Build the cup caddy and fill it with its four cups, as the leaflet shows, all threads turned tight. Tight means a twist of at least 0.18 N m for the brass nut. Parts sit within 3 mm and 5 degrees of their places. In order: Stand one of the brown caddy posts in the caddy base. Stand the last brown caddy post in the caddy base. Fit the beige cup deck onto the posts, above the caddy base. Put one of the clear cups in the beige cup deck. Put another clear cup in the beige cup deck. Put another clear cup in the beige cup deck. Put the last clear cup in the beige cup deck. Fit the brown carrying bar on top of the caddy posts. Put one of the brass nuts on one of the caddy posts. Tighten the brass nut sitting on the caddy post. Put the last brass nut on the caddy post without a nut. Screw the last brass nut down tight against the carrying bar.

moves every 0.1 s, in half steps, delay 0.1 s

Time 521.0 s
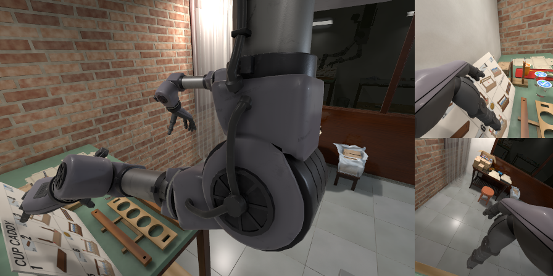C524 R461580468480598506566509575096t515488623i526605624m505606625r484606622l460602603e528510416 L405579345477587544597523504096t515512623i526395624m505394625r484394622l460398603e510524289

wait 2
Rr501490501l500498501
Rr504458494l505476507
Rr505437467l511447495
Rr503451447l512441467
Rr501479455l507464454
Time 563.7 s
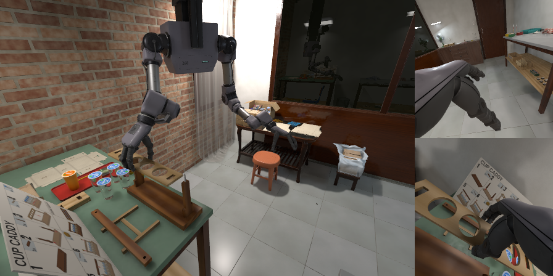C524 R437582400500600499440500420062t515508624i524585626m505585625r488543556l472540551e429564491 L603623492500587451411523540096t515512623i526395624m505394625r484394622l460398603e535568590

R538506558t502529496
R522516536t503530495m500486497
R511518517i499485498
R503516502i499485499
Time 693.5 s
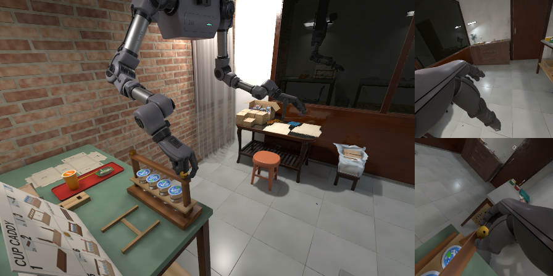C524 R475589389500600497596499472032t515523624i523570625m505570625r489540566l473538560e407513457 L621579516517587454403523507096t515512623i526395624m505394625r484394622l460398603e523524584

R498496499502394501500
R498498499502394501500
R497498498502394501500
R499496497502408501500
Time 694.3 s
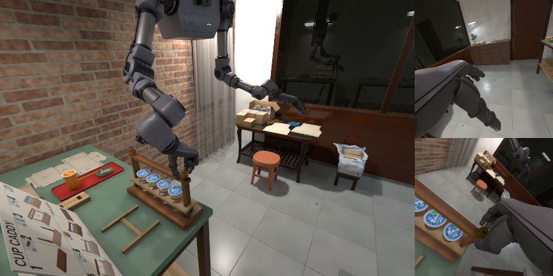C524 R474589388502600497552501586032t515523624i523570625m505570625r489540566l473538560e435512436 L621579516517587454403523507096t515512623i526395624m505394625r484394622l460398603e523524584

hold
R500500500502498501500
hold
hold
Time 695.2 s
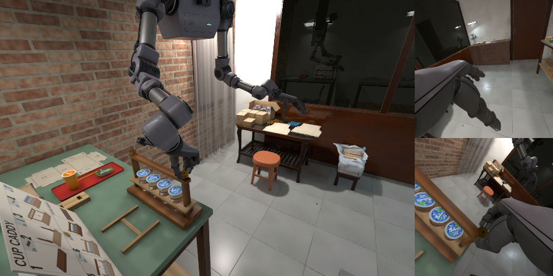C524 R474589388502600498543501590025t515527624i522566625m505567626r489540566l473538560e440511434 L621579516517587454403523507096t515512623i526395624m505394625r484394622l460398603e523524584

Rt500507498i500498499m500496498
Rt501515496i500495498m500493497r500500497l500500497
Rt501516496i500495498m500492497
R500500500500504500500t502514497r500500497
R500500500500524500500i500494499r500500497l500500498
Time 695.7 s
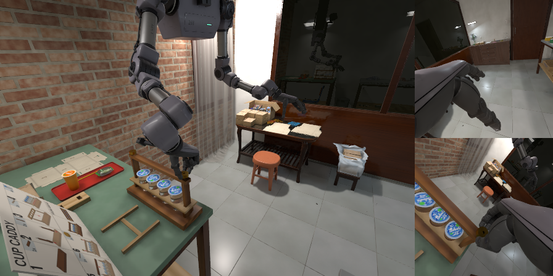C524 R474589388502600498543501590022t515528624i522564625m505566625r489540563l473538557e440511434 L621579516517587454403523507096t515512623i526395624m505394625r484394622l460398603e523524584

R500500500500552500500l500500498
R499500502501580498500t501514496m500492497r500500497l500500498
R499502502501600498500t501516495i499493498m500491497r500501497l500500498
R499502502502610497500t502518494i499492497m500490496l500501498
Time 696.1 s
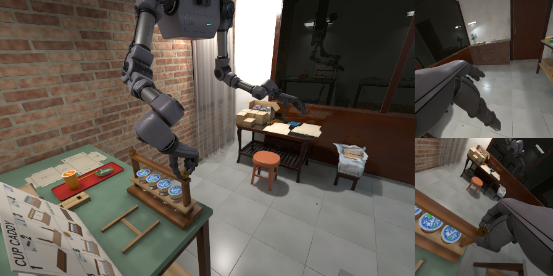C524 R475589388501600498569501572022t515528624i522564625m505566625r489540560l473538555e430512437 L621579516517587454403523507096t515512623i526395624m505394625r484394622l460398603e523524584

R502500501501610496500t502519494i499491497m500489496r500501498l500501498
R502500501501612496500r500501498l500501498
R502502501501610496500
R502502501499608497500
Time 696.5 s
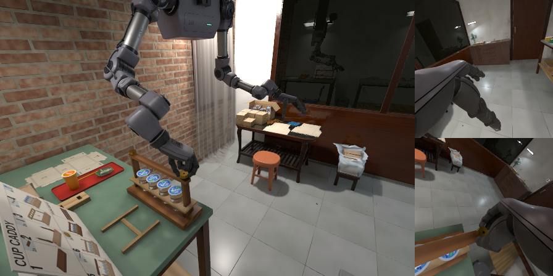C524 R475589388500600499600500503021t514529624i522564625m505566625r488541557l473539552e410511449 L621579516517587454403523507096t515512623i526395624m505394625r484394622l460398603e523524584

R503500502499606497500t503518494r500501499l500501499
R503500502499602497500
R503500499499602497500
R503502499499604497500
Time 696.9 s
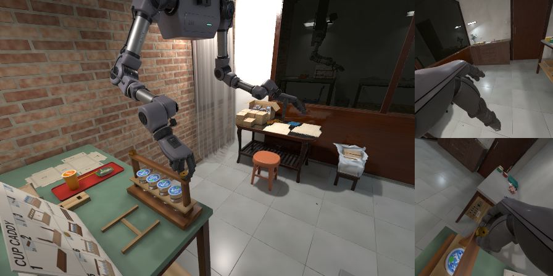C524 R475589388501600499576499435021t515529624i522564625m505566625r488543556l472540551e410517466 L621579516517587454403523507096t515512623i526395624m505394625r484394622l460398603e523524584

R503502499498608499500
R501500498500612500500
R501500498500612500500
R499500497500612500500
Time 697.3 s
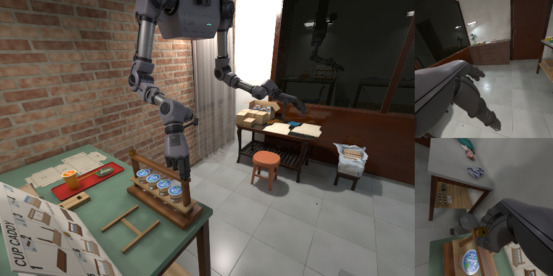C524 R475589388502600499511499401021t515529624i522564625m505566625r488543556l472540551e424523477 L621579516517587454403523507096t515512623i526395624m505394625r484394622l460398603e523524584

R499500497500612500500
R499500497500612500500
R498500499502612501500
R498500499503610499500
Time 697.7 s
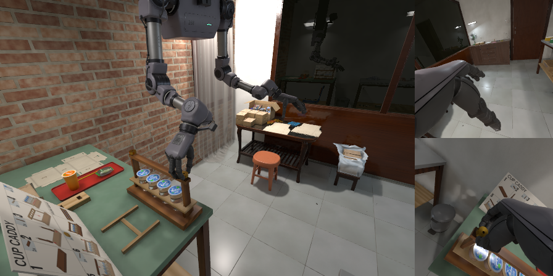C524 R475589387502600498437500423021t515529624i522564625m505566625r488543556l472540551e443526473 L621579516518587454403523507096t515512623i526395624m505394625r484394622l460398603e523524584

R498500499503610499500
R498500499503604499500
R497500501502586501500
R497500501502560501500
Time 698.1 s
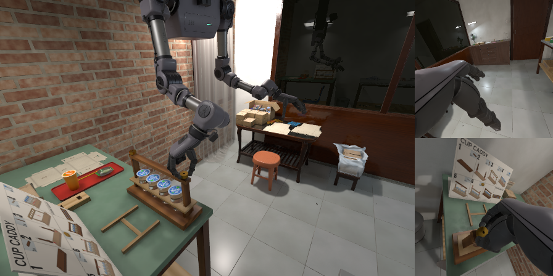C524 R475589387502600498401502487021t515528624i522564625m505566625r488543556l472540551e457522459 L621579516517587454403523507096t515512623i526395624m505394625r484394622l460398603e523524584

R499500502502530501500
R500500500t501513497i500495499m500493498
hold
hold
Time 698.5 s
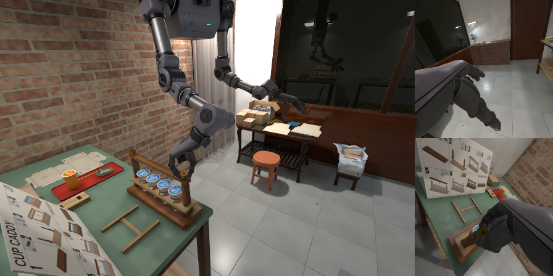C524 R475589387501600498401502515022t515528624i522564625m505566625r488543556l472540551e461520453 L621579516517587454403523507096t515512623i526395624m505394625r484394622l460398603e523524584

R500500500500494500500t500507498i500497499m500496499
R500500500500484500500t500501500i500500499m500499500
R502500501500464500500t500499500i500501500m500501500
R502500501500442500500
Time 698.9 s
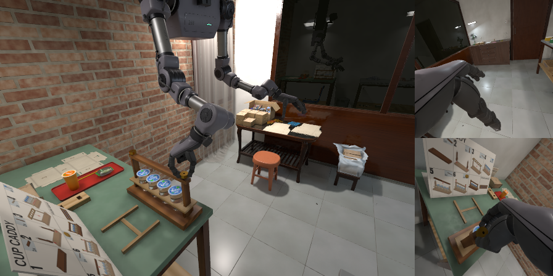C524 R475589387501600498400501502024t515526624i522565625m505566626r488543556l472540551e460521456 L621579516517587454403523507096t515512623i526395624m505394625r484394622l460398603e523524584

R502500501499418502500t500500499i500501500m500501499
R500500500497402501500t500499500i500501500m500501500
R501502503497392501500t500497500i500503500m500503500
R501500503496390502500
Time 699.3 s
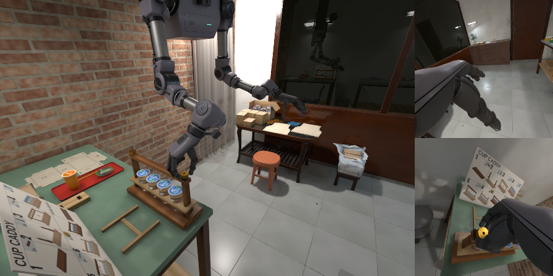C524 R475589387502600499419501441028t515524624i522567625m505568625r488543556l472540551e449525469 L621579516517587454403523507096t515512623i526395624m505394625r484394622l460398603e523524584

R502500501496390502500
R501500503497390501500t499500500i500502500r500499504l500499503
R499500502497390501500r500499505l501498505
R499498502497392501500r500499505l501498506
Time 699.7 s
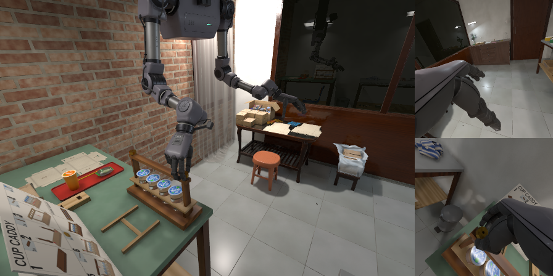C524 R475589388501600499475499403032t515523624i522569625m505570625r488542558l472539553e436526477 L621579516517587454403523507096t515512623i526395624m505394625r484394622l460398603e523524584

R499498502498390499500r500499505l500499505
R499498502498390499500r500499505
R498498499498392499500r500499504l500500502
R500498500500396500500
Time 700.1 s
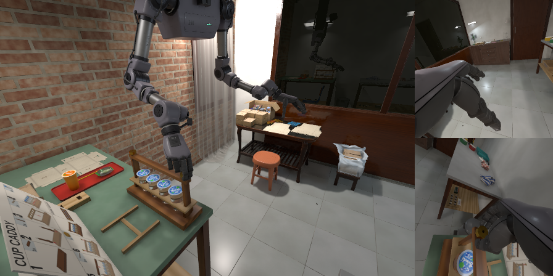C524 R475589388501600498550498413032t515523624i523570625m505570625r489541564l473538558e417521474 L620579516517587454403523507096t515512623i526395624m505394625r484394622l460398603e523524584

R498498499500396500500
R498498499500394500500
R498498499500392500500
R500496500500392500500
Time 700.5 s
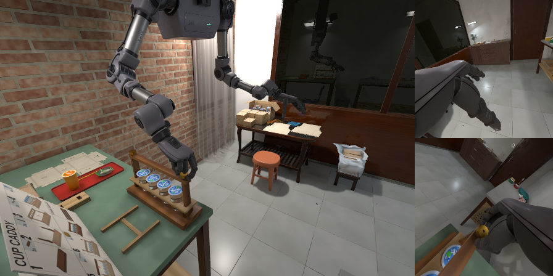C524 R475589388500600497595499470032t514523624i523570625m505570625r489540566l473538559e407514459 L620579516517587454403523507096t515512623i526395624m505394625r484394622l460398603e523524584

R500496500502390501500
R499496497502390501500
R499496497502390501500
R501498498502390501500
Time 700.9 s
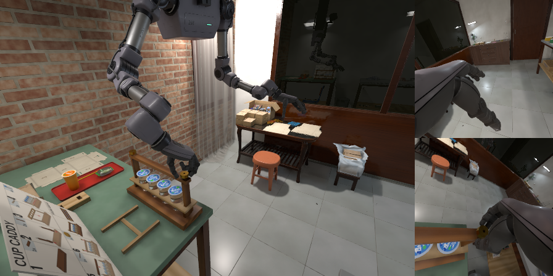C524 R474589388501600497589500545032t514523624i523570625m505570625r489540566l473538559e416511444 L621579516517587454403523507096t515512623i526395624m505394625r484394622l460398603e523524584

R503498499501402503500
R503496499501420503500
R499498502502452504500
R500498500
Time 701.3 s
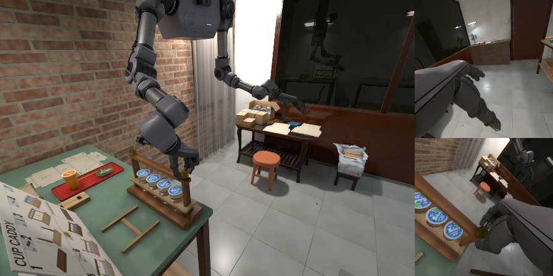C524 R474589388502600497545501589032t514523624i523570625m505570625r489540566l473538559e437512435 L621579516517587454403523507096t515512623i526395624m505394625r484394622l460398603e523524584

R498498499502496501500
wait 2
Rt501501500m500499500
Rt501504500i500496500m500495500
Rt500508500i499493500
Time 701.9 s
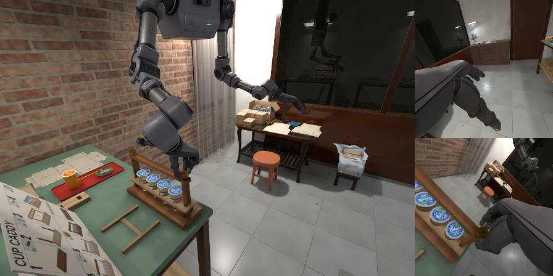C524 R474589388502600498541501591032t515523624i523570625m505570625r489540566l473538559e440511434 L621579516517587454403523507096t515512623i526395624m505394625r484394622l460398603e523524584

Rt500504500i500496500m500498500
Rt500499500i500495500m500501500
Rt501505499i500498500m500496499
Rt501513496i500495498m500492497r500500498l500500498
Rt501517495i500494498m500492497r500500497
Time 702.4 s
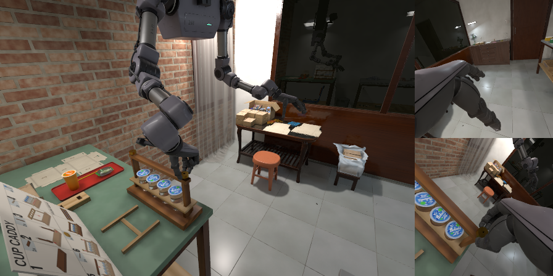C524 R474589388502600498542501591024t515526624i522564626m505567626r489540566l473538559e440511434 L621579516517587454403523507096t515512623i526395624m505394625r484394622l460398603e523524584

R500500500500502500500t501514496r500500497l500500497
R502500501500522500500r500500497
R500500500500548500500m500492497r500500497l500500498
R497502501500578500500t501515496i499493498r500500497l500500498
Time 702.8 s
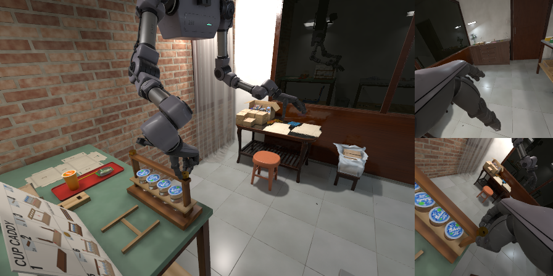C524 R475589388502600498546501589022t515529624i522564625m505567625r489540562l473538556e439511435 L621579516517587454403523507096t515512623i526395624m505394625r484394622l460398603e523524584

R499500502501598498500t502517495i499492498m500491497r500501497l500500498
R501500503502610497500t502519494i499491497m500490496r500501497l500501498
R501502503501612496500l500501498
R502502501501614496500r500501498l500501498
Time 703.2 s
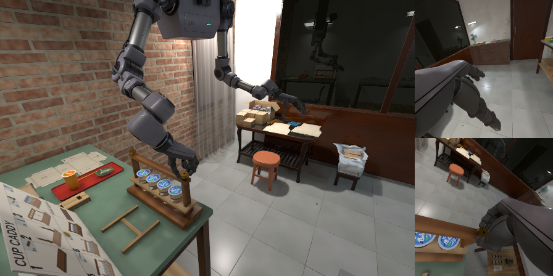C524 R474589388500600498590500544021t515529624i522564625m505567625r488541558l473538554e420511442 L621579516517587454403523507096t515512623i526395624m505394625r484394622l460398603e523524584

R502500501501612496500l500501498
R502500501501610496500
R502502501499604497500
R503500499499602497500
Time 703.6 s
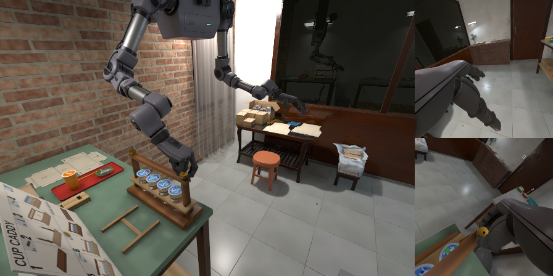C524 R475589388501600499595499468021t515529624i522563625m505566625r488542556l472539551e407513457 L621579516517587454403523507096t515512623i526395624m505394625r484394622l460398603e523524584

R503500499499602497500
R503502499498604499500
R503502499500606500500
R501502498500612500500
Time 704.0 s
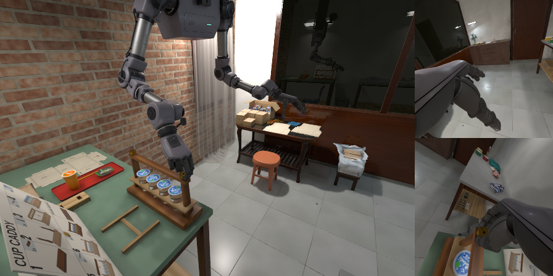C524 R475589388502600499542499409021t515529624i522564625m505567625r488542556l472539551e419522475 L621579516517587454403523507096t515512623i526395624m505394625r484394622l460398603e523524584

R499500497500612500500
R499500497500612500500
R499502497500614500500
R498500499500612500500
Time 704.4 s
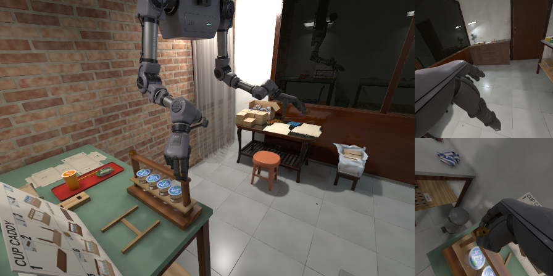C524 R476589387503600499474500403021t515529624i522564625m505567625r488542556l472539551e433525477 L621579516517587454403523507096t515512623i526395624m505394625r484394622l460398603e523524584

R497500501502612501500
R496500499502612501500
R497500501503612499500
R497500501503602499500
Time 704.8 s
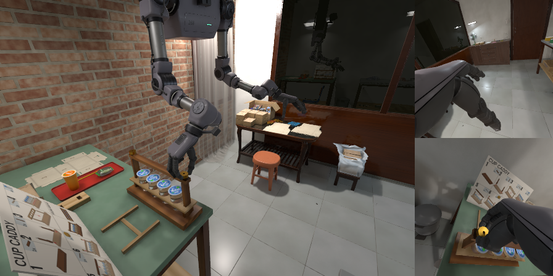C524 R475589387502600498413501451021t515529624i522564625m505566625r488542556l472539551e451525467 L621579516518587454403523507096t515512623i526395624m505394625r484394622l460398603e523524584

R497500501504588501500
R497500501502564501500
R497500501502530501500
hold
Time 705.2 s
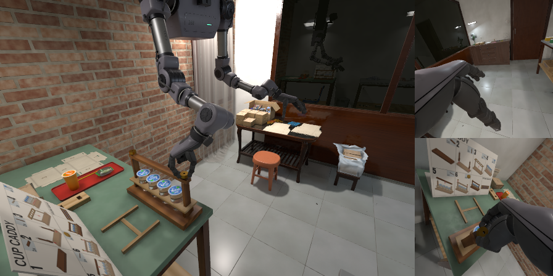C524 R475589387501600498401502514021t515529624i522564625m505566625r488542556l472539551e461520453 L621579516517587454403523507096t515512623i526395624m505394625r484394622l460398603e523524584

R498500499500500500500
hold
R499500502500500500500
R499500502500498500500t501511498i500495499m500495499
R499500502500492500500t500501500i500499500m500499500
R500500500500476500500t500499500i500501500m500501500
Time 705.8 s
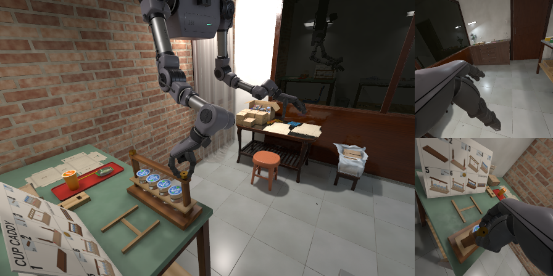C524 R475589387501600498401502514022t515528624i522564625m505566625r488542556l472539551e461520453 L621579516517587454403523507096t515512623i526395624m505394625r484394622l460398603e523524584

R500502500500454500500
R502502501499430502500i500501500m500501500
R502502501499410502500t500500499i500502500m500502500
R501500503497396501500t500498500i500503500m500503500
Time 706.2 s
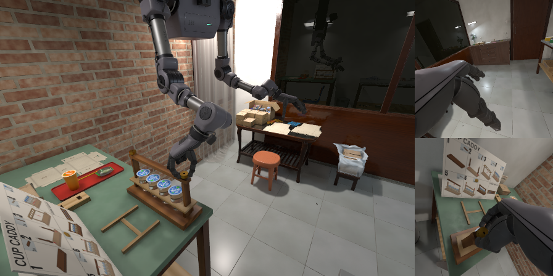C524 R475589387501600499403501477025t515526624i522565625m505568625r488542556l472539551e455524463 L621579516517587454403523507096t515512623i526395624m505394625r484394622l460398603e523524584

R501500503497388501500t499498500m500502500
R501500503496388502500
R502498501496388502500m500499500
R502498501497388501500
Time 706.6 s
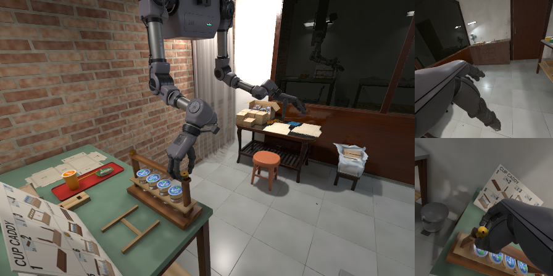C524 R475589387501600499439500421030t515524624i522568625m505570625r488542556l472539551e443526473 L621579516517587454403523507096t515512623i526395624m505394625r484394622l460398603e523524584

R500498500497388501500i500501500m500499500r500499504l500499503
R500498500498390499500i500502500m500501500r500499505l500499504
R499498502498390499500r500499505l500499505
R499498502498392499500r500499505l500499505
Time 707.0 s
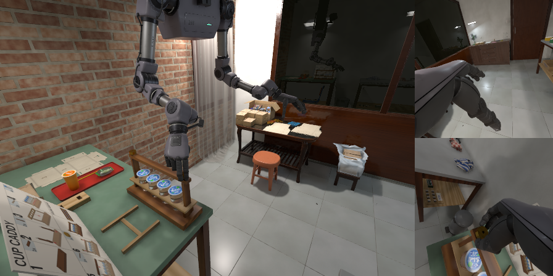C524 R475589388500600499513499401030t515524624i522569625m505569625r488541560l473538554e424524477 L621579516517587454403523507096t515512623i526395624m505394625r484394622l460398603e523524584

R500498500498394499500r500499505
R501496498498396499500l500500502
R498498499498400499500l500500501
R498498499500398500500
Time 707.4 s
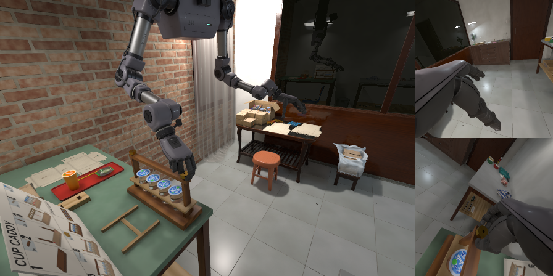C524 R475590388500600498577499436031t515524624i523570625m505570625r489540566l473538559e410517466 L621579516517587454403523507096t515512623i526395624m505394625r484394622l460398603e523524584

R498496499500396500500
R501494498500390500500
R499496497500386500500
R501496498502386501500
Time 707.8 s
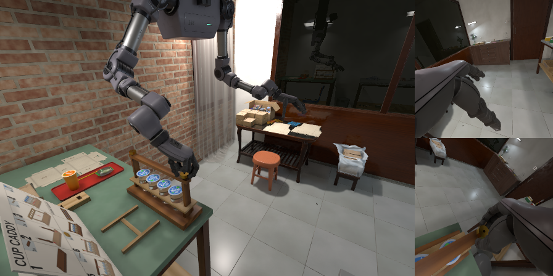C524 R474590388500600497599500514031t515524624i523570625m505570625r489540566l473538559e414511446 L620579516517587454403523507096t515512623i526395624m505394625r484394622l460398603e523524584

R501496498502388501500
R501498498501394503500
R501498498501406503500
R501496498501426503500
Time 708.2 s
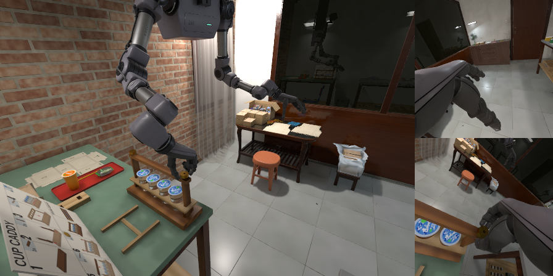C524 R474589388502600497562501579031t515524624i523570625m505570625r489540566l473538559e435512436 L621579516518587454403523507096t515512623i526395624m505394625r484394622l460398603e523524584

R501496498502456501500
R500498500502482501500
hold
hold
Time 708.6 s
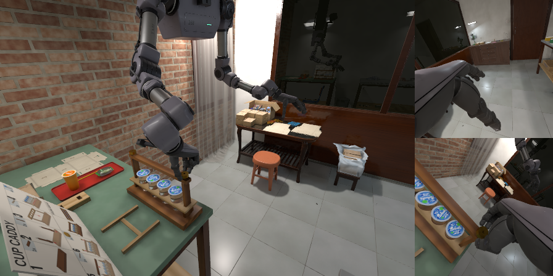C524 R474589388502600498538501592031t515524624i523570625m505570625r489540566l473538559e441511434 L621579516517587454403523507096t515512623i526395624m505394625r484394622l460398603e523524584

Rt500501500i500499500m500499500
Rt500504500i500496500m500495500
Rt500504500i499493500m500492500
Rt500504500i500496500m500495500
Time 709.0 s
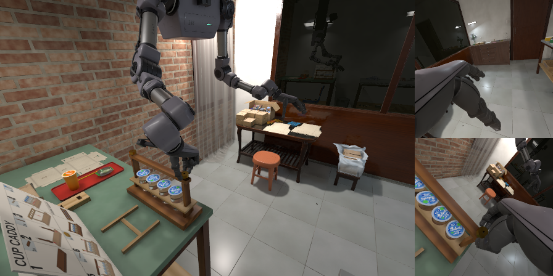C524 R474589388502600498538501593026t515526624i522567625m505568625r489540566l473538559e442511434 L621579516517587454403523507096t515512623i526395624m505394625r484394622l460398603e523524584

Rt500499500i500496500m500501500
Rt501501500i500501500m500498499
Rt501509498i500497499m500494498r500500499l500500499
Rt501516496i500494498m500491497r500500497l500500497
R500500500500506500500
R500500500500528500500r500500497l500500498
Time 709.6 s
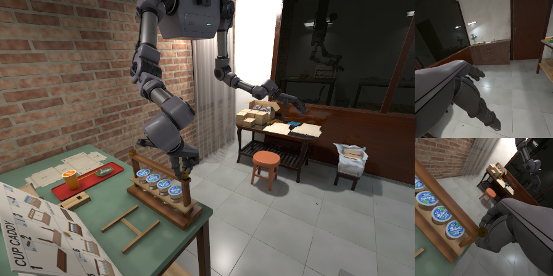C524 R474589388502600498538501593022t515527624i522564625m505566625r489540565l473538558e442511434 L621579516517587454403523507096t515512623i526395624m505394625r484394622l460398603e523524584

R500500500500556500500t501513497i500494499r500500497l500500498
R499500502501582498500t502514496m500491497l500500498
R500500500501602498500t502516495i499493498r500500497l500500498
R499500502502612497500t502518494i499492497m500489496l500501498
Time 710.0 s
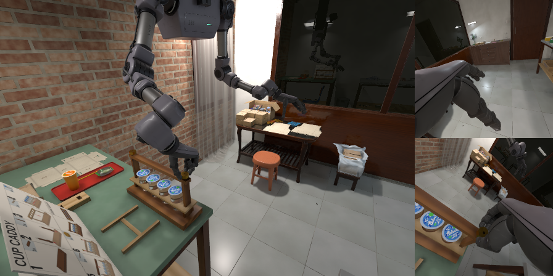C524 R475589388501600498567501575022t514528624i522563625m505566625r489540561l473538555e431512437 L621579516517587454403523507096t515512623i526395624m505394625r484394622l460398603e523524584

R501502503501614496500t502519494r500501497l500501498
R502502501501612496500l500501498
R502502501501612496500r500501498
R502500501501610496500
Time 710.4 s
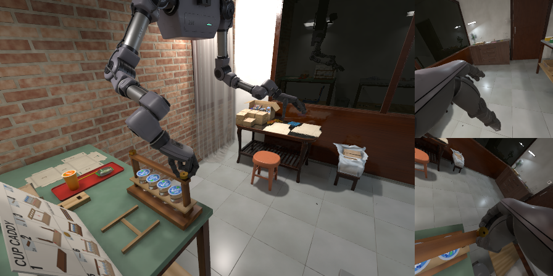C524 R475589388501600498600499495021t514528624i522563625m505565625r488541557l473539552e408512453 L621579516517587454403523507096t515512623i526395624m505394625r484394622l460398603e523524584

R503500502499606497500r500501499l500501499
R504502501499606497500
R504502501499604497500
R502500501499604497500
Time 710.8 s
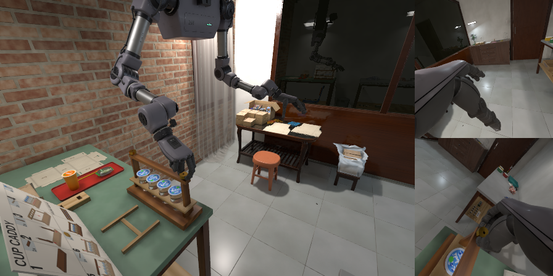C524 R475589388501600499576499435021t514528624i522563625m505566625r488542556l472540551e410517466 L621579516517587454403523507096t515512623i526395624m505394625r484394622l460398603e523524584

R501502498500610500500
R501502498500614500500
R501500498500612500500
R498500499500614500500
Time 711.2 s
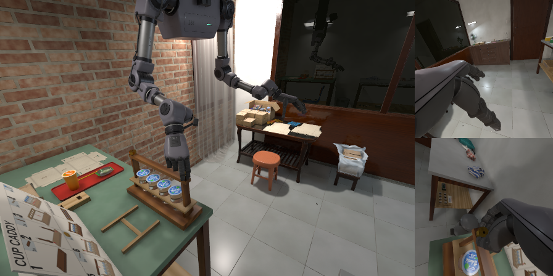C524 R475589388502600499501499400021t514528624i522563625m505566625r488542556l472540551e428525477 L621579516517587454403523507096t515512623i526395624m505394625r484394622l460398603e523524584

R498500499500616500500
R498502499500614500500
R498502499503614499500
R497500498503612499500
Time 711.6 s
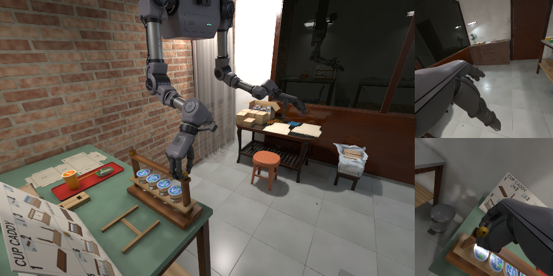C524 R475589387502600498436500423021t514528624i522563625m505566625r488542556l472540551e443526473 L621579516518587454403523507096t515512623i526395624m505394625r484394622l460398603e523524584

R497500501503614499500
R497500501503602499500
R497500501503584499500
R497500501503556499500
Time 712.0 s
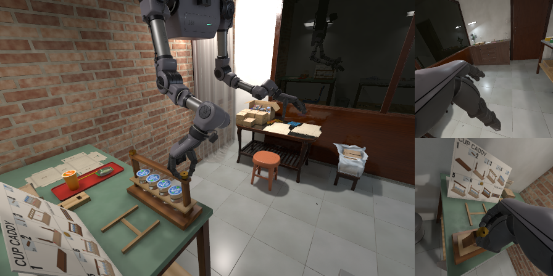C524 R475589387502600498400502497021t514528624i522563625m505565625r488542556l472540551e460521456 L621579516517587454403523507096t515512623i526395624m505394625r484394622l460398603e523524584

R500500500502526501500t502513497i500495499m500492497r500501499l500501500
hold
hold
R500500500500498500500t502513497
